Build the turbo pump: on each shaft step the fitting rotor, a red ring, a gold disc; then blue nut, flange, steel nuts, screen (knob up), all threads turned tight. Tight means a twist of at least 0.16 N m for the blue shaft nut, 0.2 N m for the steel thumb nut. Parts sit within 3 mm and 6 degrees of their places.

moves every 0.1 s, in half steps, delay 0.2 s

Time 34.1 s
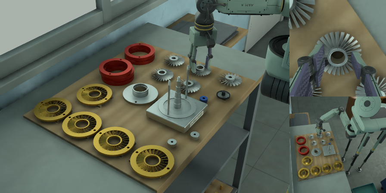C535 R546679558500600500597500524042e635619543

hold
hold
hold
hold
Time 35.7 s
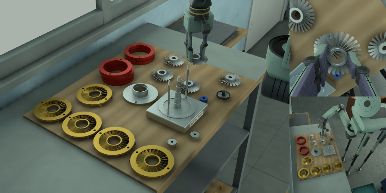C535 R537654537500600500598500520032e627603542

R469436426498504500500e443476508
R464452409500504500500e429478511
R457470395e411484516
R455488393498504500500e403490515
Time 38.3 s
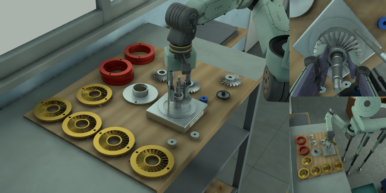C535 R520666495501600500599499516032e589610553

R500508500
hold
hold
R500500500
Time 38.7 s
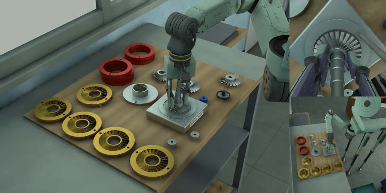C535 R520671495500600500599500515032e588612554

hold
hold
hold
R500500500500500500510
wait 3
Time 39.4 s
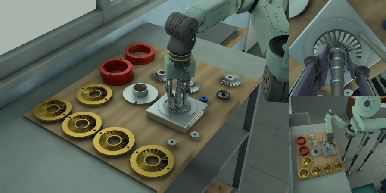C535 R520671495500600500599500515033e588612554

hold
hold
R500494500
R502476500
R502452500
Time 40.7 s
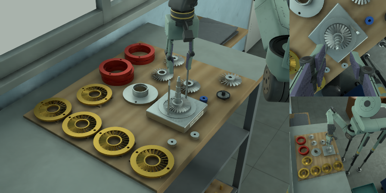C535 R520638495500600500599500515042e589600550

R424530561e464514504
R411544570
R407550574
R405550576
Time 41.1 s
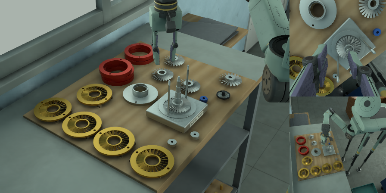C535 R507639505500600499599500515036e584600549

R405550576
R407550576
R405552576
R405552574
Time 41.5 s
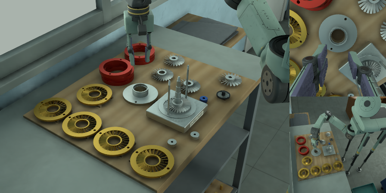C535 R488648521501600499599499515036e573607550

R405550574
R411548572502502502500
R417544567
R428538557
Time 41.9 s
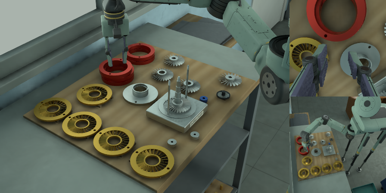C535 R469658536501600499599499515036e559613549

R445528542
R466520528
R485508511
R494502504
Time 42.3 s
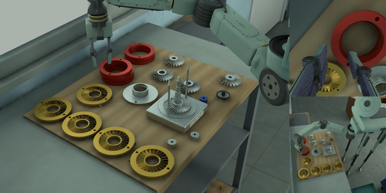C535 R457665547501600499599499514036e546618544

hold
hold
hold
R502516506500498500500
R503530510
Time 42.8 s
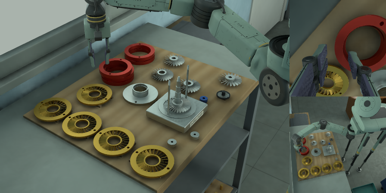C535 R455666547500600500599500514036e544618543

R501536508500498500500
R500530502
hold
R500506500
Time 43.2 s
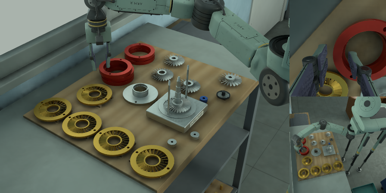C535 R456672549500600500599500515036e545621544

hold
R500500500500500500464
hold
hold
hold
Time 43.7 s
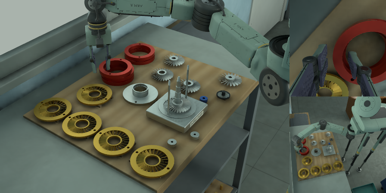C535 R456673549500600500599500515033e545622544

hold
hold
hold
hold
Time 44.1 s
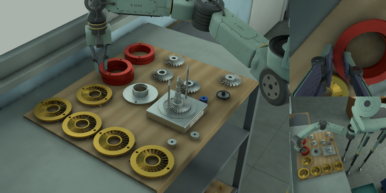C535 R456673549500600500599500515016e545622544

hold
hold
hold
hold
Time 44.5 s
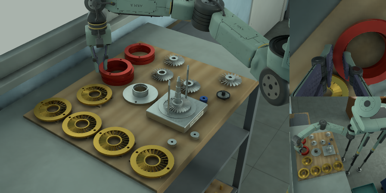C535 R456673549500600500599500515016e545622544

R506484494500502500500
R517468485500504500500
R538448465500508500500
R560436442500510498500
R575430427500512498500
R580428421498514498500
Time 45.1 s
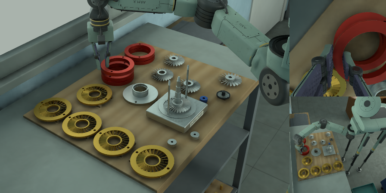C535 R459668545499600500599501512016e549619546

R579430423498514498500
R582430421498514498500
R580432421498514498500
R582430419498514498500
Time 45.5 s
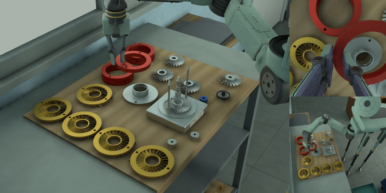C535 R475653530499600500600501503016e562610549

R582440419498514498500
R584452417498514498500
R580478421498512498500
R575498427498512498500
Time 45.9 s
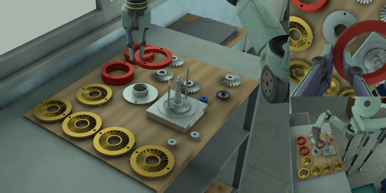C535 R491640514499600500600501493016e572601548

R556512446498508496500
R537512464498506496500
R517506481
R509502493
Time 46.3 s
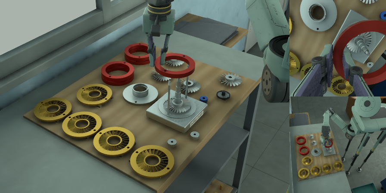C535 R506638499499600500599501485016e580597547

R502500500498500500500
hold
hold
hold
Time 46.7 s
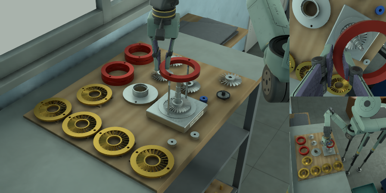C535 R508639497500600500599500483016e581597548

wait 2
R500500500
R498504498502500498500
R498508498e498494498
R500508500e502496498
R502508500e504502502
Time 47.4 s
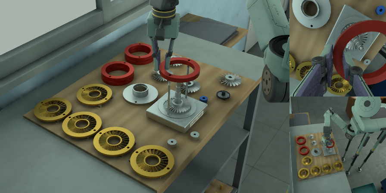C535 R508640497500600500599500483016e580597548

R500510500e502504502
R500510500
R500510500
R500510500
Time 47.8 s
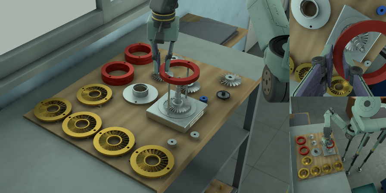C535 R508642497500600500599500483016e581597548

R500510500
R500510500
R500506500
hold
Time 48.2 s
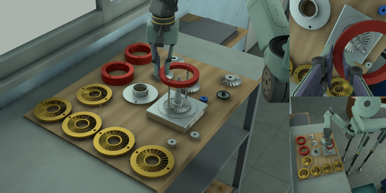C535 R508644497500600500599500483016e581598548

R500500500
hold
hold
R500512500
R500530500
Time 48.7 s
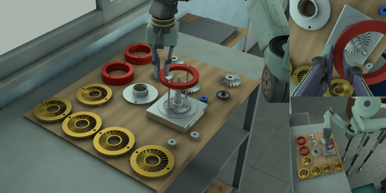C535 R508646497500600500599500483016e581598548

R500550500
R502564500
R502574500
R500576500
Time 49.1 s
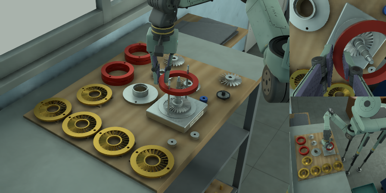C535 R508653497500600500599500483016e580601549

R500564500
R500552498
R500534500
R500520500
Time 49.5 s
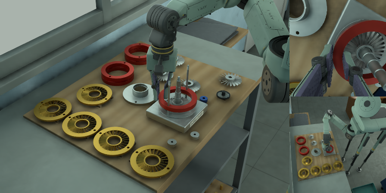C535 R508668497500600500599500483016e579607552

hold
hold
R500502500500500500510
hold
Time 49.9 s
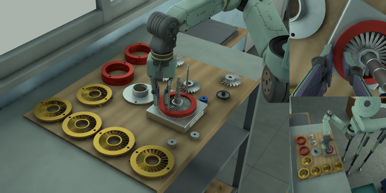C535 R508672497500600500599500483016e579609552

hold
hold
R502498500
R502480500
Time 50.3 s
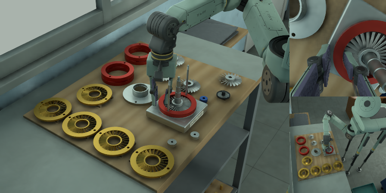C535 R507672497500600500599500483025e579609552

R500454500
R500420500
R500394500
R500378500
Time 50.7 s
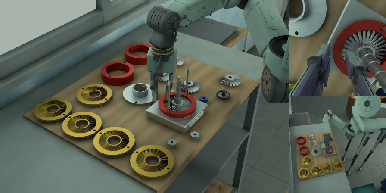C535 R508665497500600500599500483026e579607552

R498380500498502500540
R488406505496506500540
R475440514496514500540
R454490525494518500540
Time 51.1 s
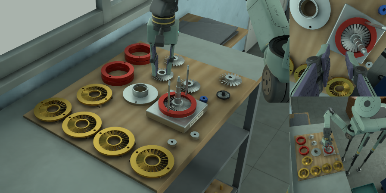C535 R507641497499600499598501482029e581598548

R435530536494522502540e463530510
R417562544494524502540e449558519
R406578550494526504540
R402586551492528503540
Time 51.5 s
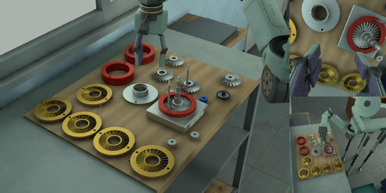C535 R497641503499600495595500469062e576598548

R400584553492530505540
R400584553494530506536
R402584553495528508500
R410580550495526508500
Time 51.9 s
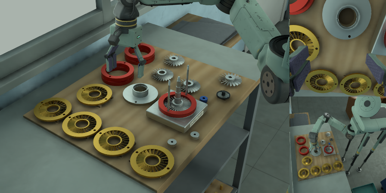C535 R477658513496599490587499451097e565609550

R419574545495524508500
R442560530496518506500
R467546518498512504500
R485526509
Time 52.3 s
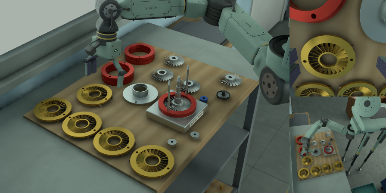C535 R460673523491599487577499437120e555619549

R494510504
hold
hold
hold
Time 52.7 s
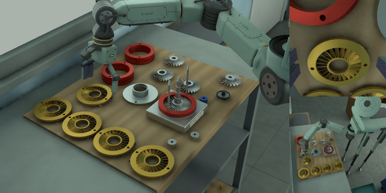C535 R457678525489598487575499434120e553623548

R500512500
R500526500
R500532498
R498528498
R496520494
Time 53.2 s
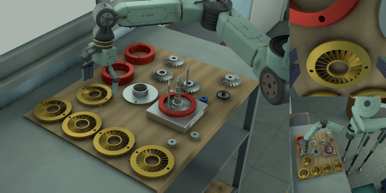C535 R457680525489598487575499434120e553624548

R495512490
R493504487
R493500489
hold
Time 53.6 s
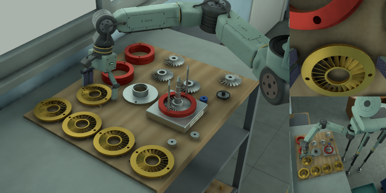C535 R456685524489598487575500434120e552626548

R498500498
R500500500500500500485
hold
hold
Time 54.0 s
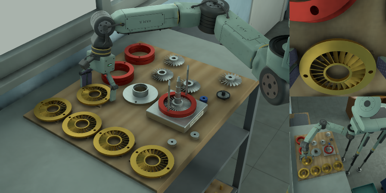C535 R455685522489598487575500434120e551626548

hold
hold
hold
hold
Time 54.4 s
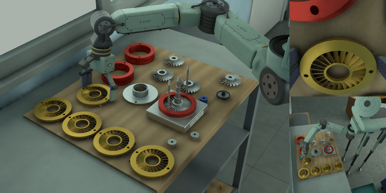C535 R455685522489598487575500434118e551626548

hold
hold
hold
R506486498
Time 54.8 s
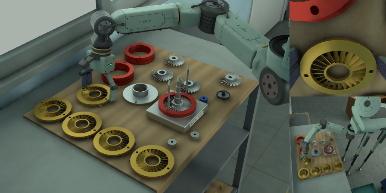C535 R455685522489598487575500434117e551626548

R517470493500494500500
R537450484500476502500
R558436478500456500500
R572430473500444500500
R574430471500438498500
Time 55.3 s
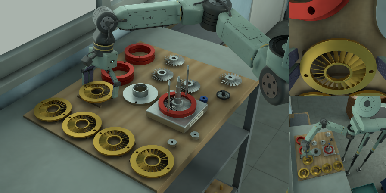C535 R459679521489598486579500439117e554624549

R576430469500436498500
R578430469498436498500
R578432469498438498500
R576432469498436498500
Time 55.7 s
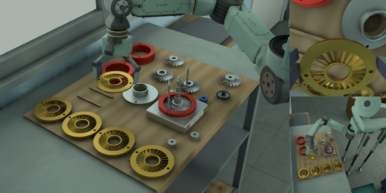C535 R474665515495599484597501477117e562618551

R578430469500434498500e528464498
R578434469500436498500e534456496
R584448468500438498500e534470498
R589466466498436498500e540478501
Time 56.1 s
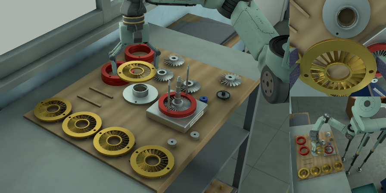C535 R490651509503599483598501522117e569614552

R586488468498440498500e544480501
R576502469498450498500e538494505
R562512476500464498500e526506506
R543512483500478498500
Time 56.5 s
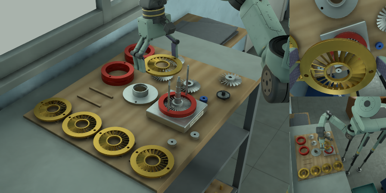C535 R507644502510599487579500561117e577608552

R523508492
hold
hold
hold
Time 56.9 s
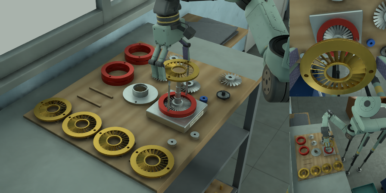C535 R517646498513599489567500574117e582609553

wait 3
R500500500
R500502500
R500504500
R500508500
R500510500
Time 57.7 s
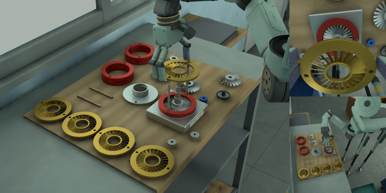C535 R517646498513599489567500574117e582609553

R500512500
R500512500
R500510500498498500500
R500510500
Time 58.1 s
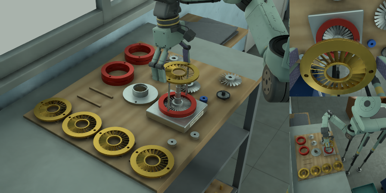C535 R517648498513599489567500574117e582610553

R500510498500500500500
R502512498
R500510500
R500508500
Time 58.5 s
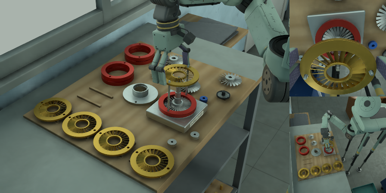C535 R517651498513598488567500575117e582612554

R500498500
R500498500
hold
hold
